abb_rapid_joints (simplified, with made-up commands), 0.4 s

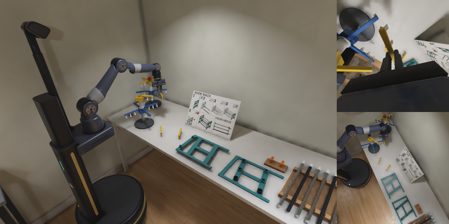R joints 8 60 43 -14 83 -65, 647 -140 268, -13 -22 -97, 86 -51 0, 11. Torso joints 567. Base. Camera -518 -1233 960, 66 58 -48, 62 -78 -10
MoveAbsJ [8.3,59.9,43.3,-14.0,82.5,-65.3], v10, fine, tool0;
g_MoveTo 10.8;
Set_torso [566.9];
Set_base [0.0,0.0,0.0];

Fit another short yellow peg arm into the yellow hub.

MoveAbsJ [1.5,54.1,46.0,-10.0,91.3,-40.4], v300, fine, tool0;
g_MoveTo 0.0;
Set_base [0.0,0.1,0.0];
